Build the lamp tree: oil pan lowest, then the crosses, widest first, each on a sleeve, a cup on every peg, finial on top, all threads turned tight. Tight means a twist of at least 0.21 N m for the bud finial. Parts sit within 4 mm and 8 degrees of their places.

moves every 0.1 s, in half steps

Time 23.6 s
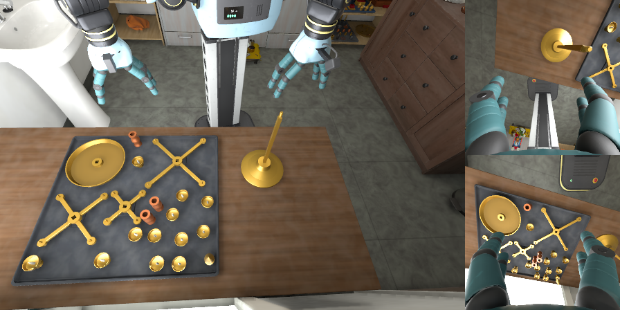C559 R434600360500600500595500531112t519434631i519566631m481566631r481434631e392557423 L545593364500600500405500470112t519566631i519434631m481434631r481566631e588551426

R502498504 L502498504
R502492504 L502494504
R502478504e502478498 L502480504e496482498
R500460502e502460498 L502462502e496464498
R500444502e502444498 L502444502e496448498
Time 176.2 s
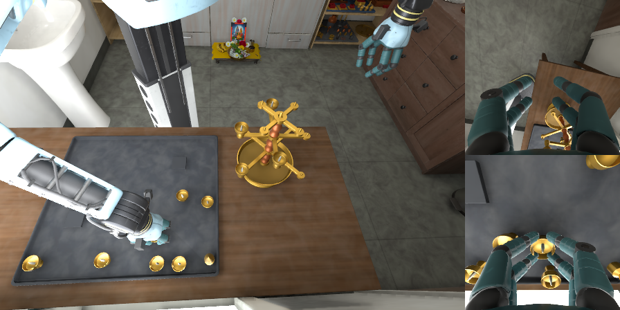C559 R450664283500600500600500505009t519488631i519513630m481515631r481486630e402553304 L606598393500600500525500403032t519524631i519476631m481476631r481524631e574529462

R498484502i500488495
R500472502
R502462502
R509450507e488474497
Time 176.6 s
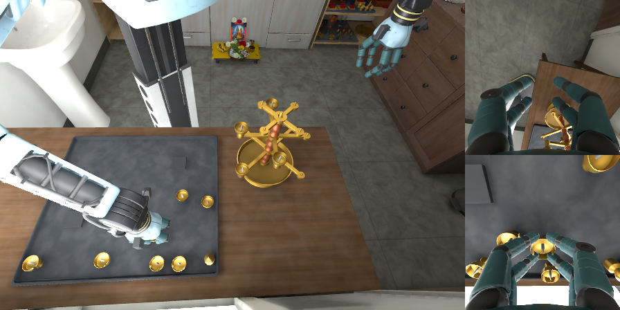C559 R450660283500600500600500505009t519488630i519513630m481515631r481487630e400551304 L606598393500600500525500403032t519524631i519476631m481476631r481524631e574529462

R522438517
R543422531
R563410546
R584398559
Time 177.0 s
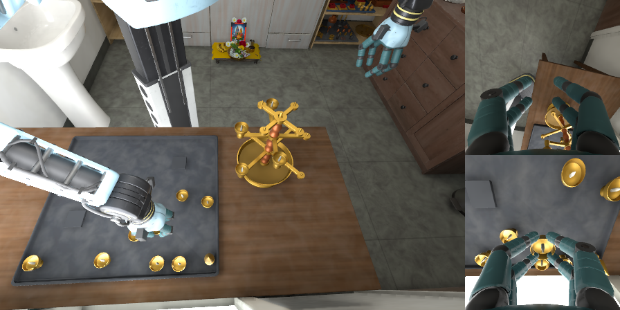C559 R456649287500600499600500505009t519488630i519513630m481515631r481487630e398546304 L606598393500600500525500403032t519524631i519476631m481476631r481524631e574529462

R595390566
R602386571
R604384573502500500500e553474482
R604384575e565472482
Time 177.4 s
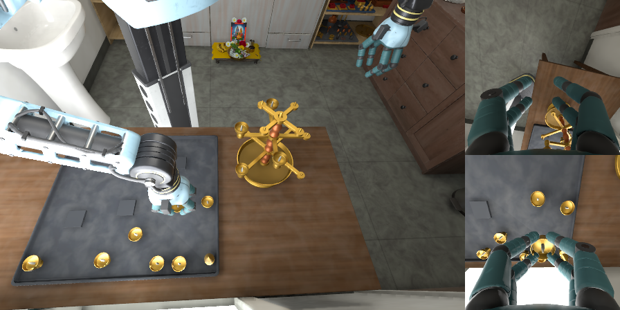C559 R470633296500600499600500505009t519488630i519513630m481515631r481487630e403542302 L606598393500600500525500403032t519524631i519476631m481476631r481524631e574529462

R605384577e581466482
R605386579
R605388579
R607390580
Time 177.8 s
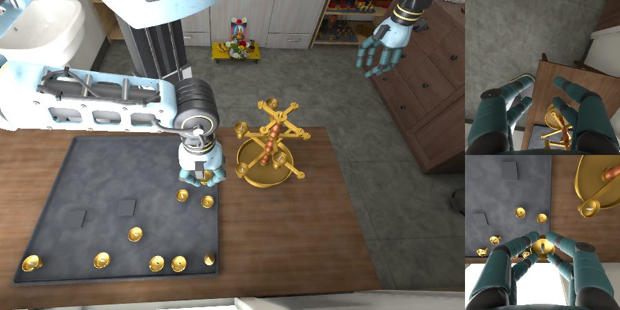C559 R489613309500600500600500505009t519488630i519513630m481515631r481487630e416537299 L606598393500600500525500403032t519524631i519476631m481476631r481524631e574530462

R607394580
R609396582
R609402582e618464520
R603414577e611464528
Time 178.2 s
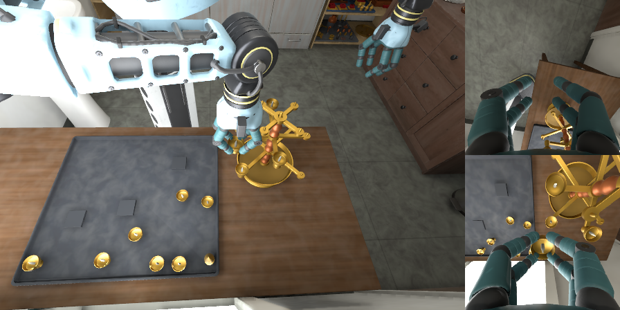C559 R507596322499600500600501505009t519488630i519513630m481515631r481487630e434532300 L606598393500600500525500403032t519524631i519476631m481476631r481524631e574529462

R592428570
R573452559
R555472545
R533486528
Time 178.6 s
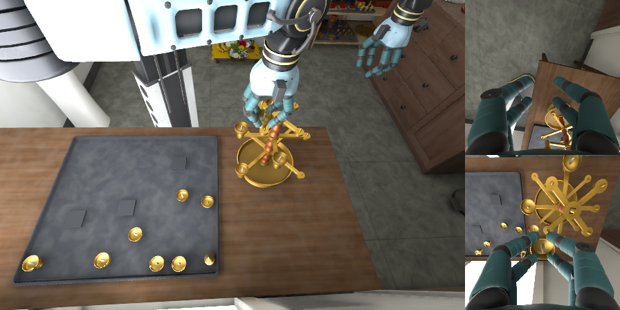C559 R520587332499600500600501505009t519488630i519513630m481515631r481487630e448528305 L606598393500600500525500403032t519524631i519476631m481476631r481524631e574529462

R514494514
hold
hold
hold
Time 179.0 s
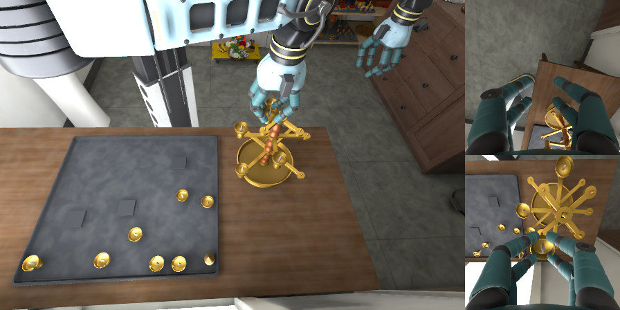C559 R523587333500600500600500505009t519488630i519513630m481515631r481487630e451528306 L606598393500600500525500403032t519524631i519476631m481476631r481524631e574529462

hold
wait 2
R494500499
hold
hold
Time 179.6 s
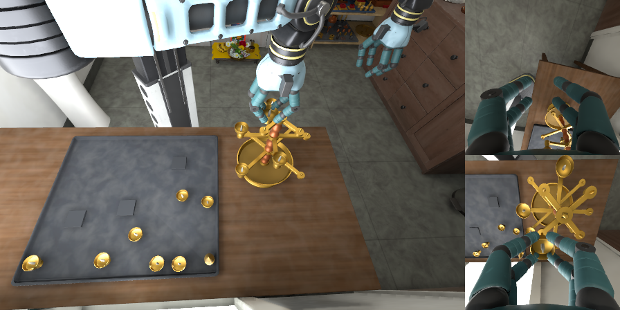C559 R522587333500600500600500505009t519488630i519513630m481515631r481487630e451528306 L606598393500600500525500403032t519524631i519476631m481476631r481524631e574529462

R496498500t499507498i501488495r501512495
hold
hold
R496512500498500498500
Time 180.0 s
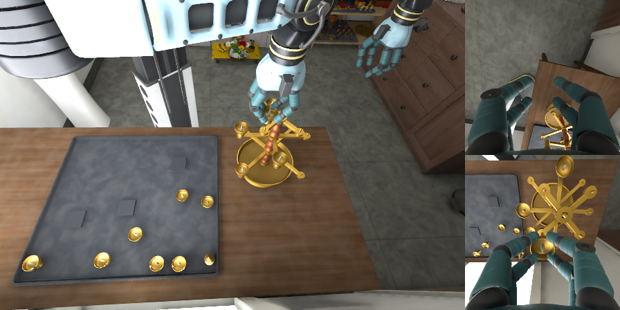C559 R522587333500600500600500505009t519488631i519513630m481515631r481487630e450528306 L606598393500600500525500403032t519524631i519476631m481476631r481524631e574529462

R494526499
R494534501498500498500
R494532499
R496526500
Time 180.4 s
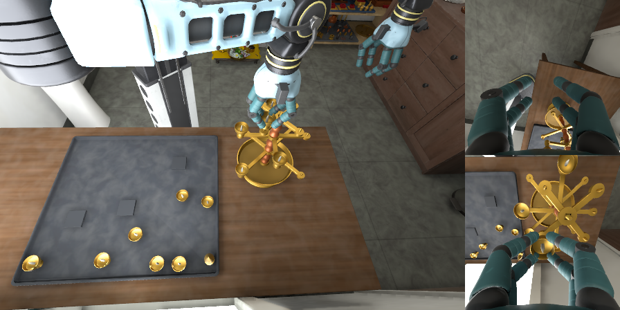C559 R522592333501600499600499505009t519488631i519513630m481515631r481487630e450530306 L606598393500600500525500403032t519524631i519476631m481476631r481524631e574529462

R496520500498498500500
R498516500
R498512500
R498506500500498498500
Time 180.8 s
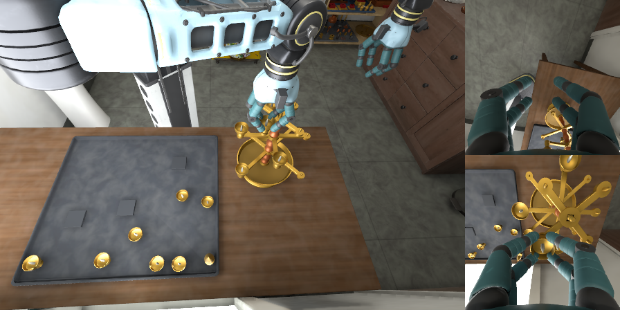C559 R522595333501600498600499506009t519488631i519513630m481515631r481487630e451531306 L606598393500600500525500403032t519524631i519476631m481476631r481524631e574529462

hold
R496500500
R496500502500500500500
hold
hold
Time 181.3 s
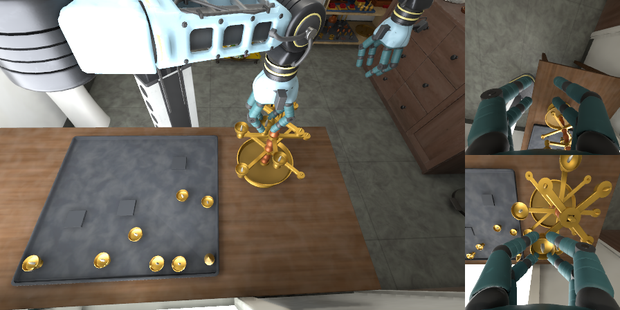C559 R522595333501600499600499506009t519488631i519513630m481515631r481487630e450532306 L606598393500600500525500403032t519524631i519476631m481476631r481524631e574529462

R496498500t499505498i501491496m501490496r501509497
R496496500t500502499i500497499m500496499r500503499
R496494500t500499500i500501500m500501500r500499500
R496492500t500497500i500503500m500503500r500497500
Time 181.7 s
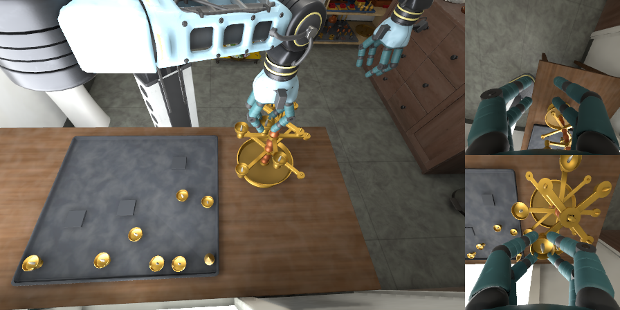C559 R522595333501600499600499506011t519487631i519514630m481515631r481485631e450532306 L606598393500600500525500403032t519524631i519476631m481476631r481524631e574529462

R498490500t500495500i500505500m500505500r500495500
R498484502t500483500i500516500m500516500r500484500
R498474502t500485500i500516500m500514500
R494466499t500491500i500510500m500508500r500491500e496478500
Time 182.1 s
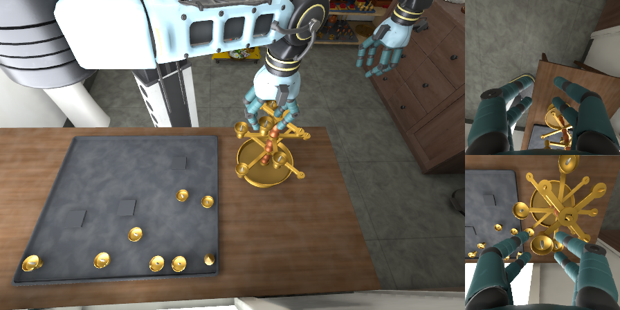C559 R522592333501600499600499506041t519471631i519529631m481529631r481471631e450531306 L606598393500600500525500403032t519524631i519476631m481476631r481524631e574529462

R480458485i500503500
R461456469
R437466452500504500500
R417482440500510500500
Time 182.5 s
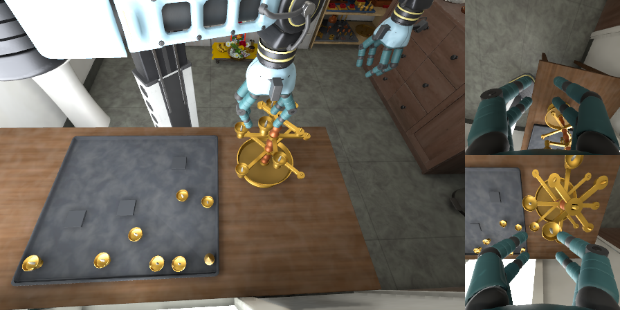C559 R516586328501600498600499505043t519470631i519530631m481530631r481470631e445527304 L606598393500600500525500403032t519524631i519476631m481476631r481524631e574530462

R398512431502518500500
R384542425502526502500
R378570425502534502500e377526483
R378590429500536502500
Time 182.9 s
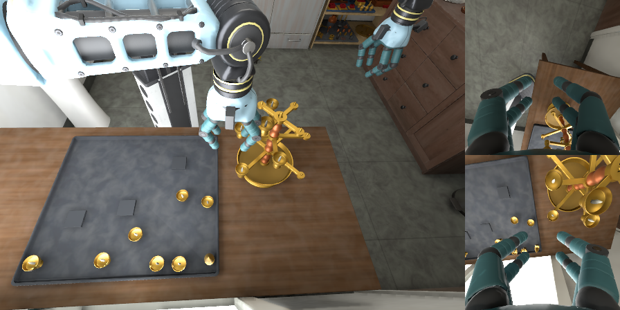C559 R499592316501600499600499491043t519470631i519530631m481530631r481470631e426530299 L606598393500600500525500403032t519524631i519476631m481476631r481524631e574530462

R381602433500538502500
R383610437502538502500
R384614440502538502500
R384614440500538502500
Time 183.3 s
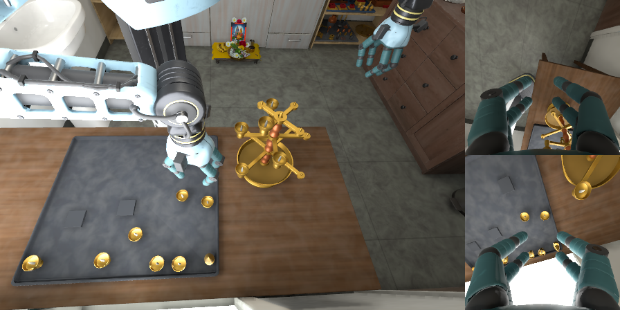C559 R481610306501600500595499470043t519470631i519530631m481530631r481470631e408536300 L606598393500600500525500403032t519524631i519476631m481476631r481524631e574530462

R382614441500538500500e416524524
R382612443500538500500
R380610443500538500500
R380610445500538500500
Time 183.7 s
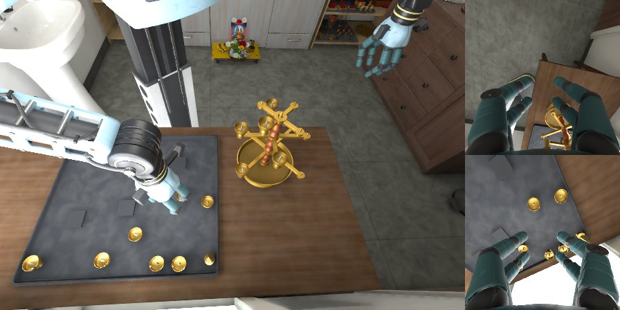C559 R462628296500600500587500451043t519470631i519530631m481530631r481470631e395540304 L606598393500600500525500403032t519524631i519476631m481476631r481524631e574530462

R380610443498536500500
R382608445498534502500
R391600451498528502500
R404590458498520500500
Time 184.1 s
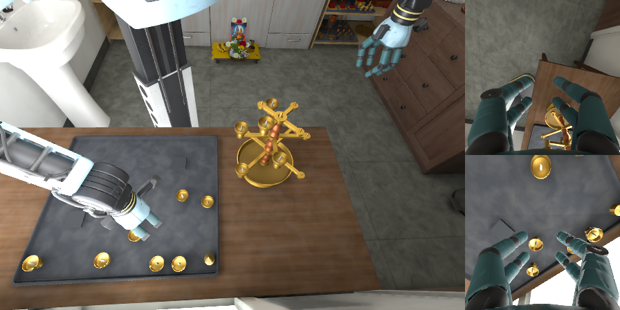C559 R446644288500600500578500437043t519470631i519530631m481530631r481470631e388543307 L606598393500600500525500403032t519524631i519476631m481476631r481524631e574530462

R427574469498512500500
R448556478
R471534486
R485518494
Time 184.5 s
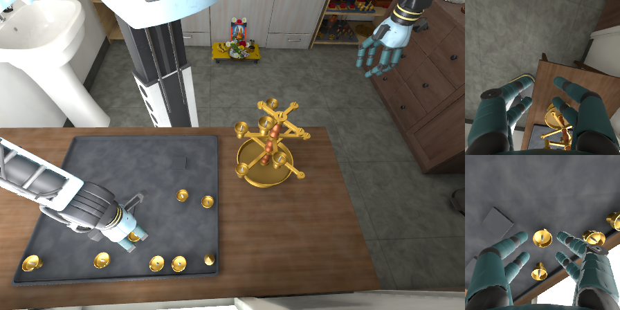C559 R436655283500600500574500433043t519470631i519530631m481530631r481470631e388545308 L606598393500600500525500403032t519524631i519476631m481476631r481524631e574530462

R494506499
hold
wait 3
R502498502
hold
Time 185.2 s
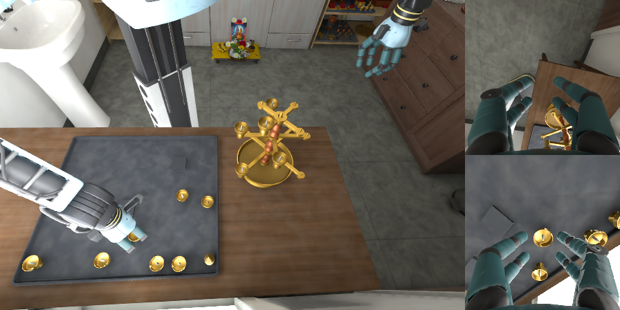C559 R436655283500600500574500433043t519470631i519530631m481530631r481470631e388546308 L606598393500600500525500403032t519524631i519476631m481476631r481524631e574530462

hold
hold
R500500502
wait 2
R500516502t500505500i500496500m500495500r500505500
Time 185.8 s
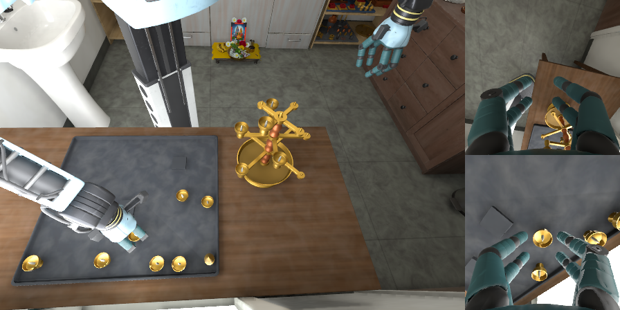C559 R436655283500600500574500433043t519470631i519530631m481530631r481470631e388546308 L606598393500600500525500403032t519524631i519476631m481476631r481524631e574530462

R500530504
R500538504t500505500i500496500m500495500r500505500e529516489
R500536502t500505500i500496500m500495500r500505500
R500530502t500505500i500496500m500495500r500505500
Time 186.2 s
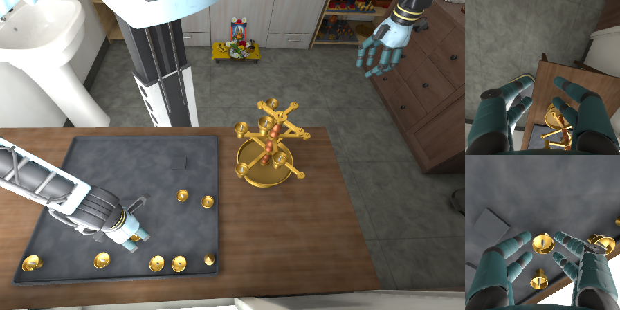C559 R437660284500600500574500433034t519476631i519526631m481525631r481475631e391548307 L606598393500600500525500403032t519524631i519476631m481476631r481524631e574529462

R500522502500500500500t500505500i500496500m500495500r500505500
R498512502t500505500i500496500m500495500r500505500
Rt500505500i500496500m500495500r500505500
Rt500505500i500496500m500495500r500505500
